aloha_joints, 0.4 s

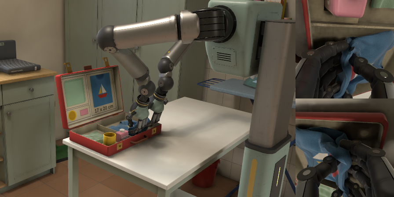R joints 82 3 -125 95 -48 -31 -8, 482 36 59, 34 11 -93, -93 -8 -35, 5, tips 0 -11 144, 23 1 145, 0 12 148, -23 2 146. L joints 79 33 -123 109 -42 -39 -19, 478 136 57, 35 -7 -93, 93 11 34, 5, tips 0 13 145, 23 -4 146, 0 -9 147, -23 -5 147. Torso joints 846. Base. Camera -545 1283 662, 61 -74 -28, -76 -65 6
[1.385, 0.584, -2.147, 1.908, -0.732, -0.672, -0.331, 0.04, 0.000, 0.013, 0.145, 0.023, -0.004, 0.146, 0.000, -0.009, 0.147, -0.023, -0.005, 0.147, 1.435, 0.057, -2.179, 1.654, -0.843, -0.537, -0.133, 0.04, 0.000, -0.011, 0.144, 0.023, 0.001, 0.145, 0.000, 0.012, 0.148, -0.023, 0.002, 0.146, 0.846, 0.000, 0.000, 0.000]

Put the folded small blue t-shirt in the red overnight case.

[1.386, 0.585, -2.146, 1.912, -0.738, -0.674, -0.325, 0.27, 0.000, 0.028, 0.145, 0.023, -0.025, 0.147, 0.000, -0.025, 0.147, -0.023, -0.025, 0.147, 1.438, 0.058, -2.178, 1.655, -0.846, -0.536, -0.131, 0.26, 0.000, -0.028, 0.144, 0.023, 0.024, 0.146, 0.000, 0.024, 0.146, -0.023, 0.025, 0.146, 0.846, 0.000, 0.000, 0.000]
